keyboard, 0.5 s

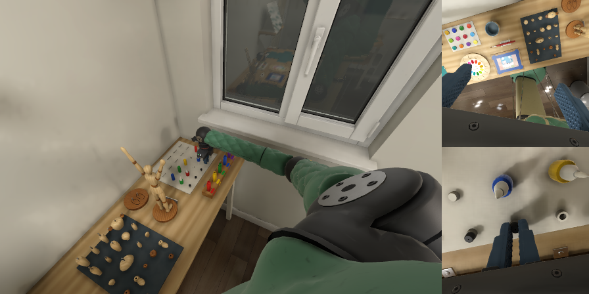R -85 841 753, 1 100 0, 43 0 90, 10. L -547 102 134, 0 100 0, 80 0 60, 110. Base. Head -37 43. Camera 1652, 0 69 72, 100 0 0

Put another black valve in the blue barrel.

R> d26 r53 s7 x10 L> a1
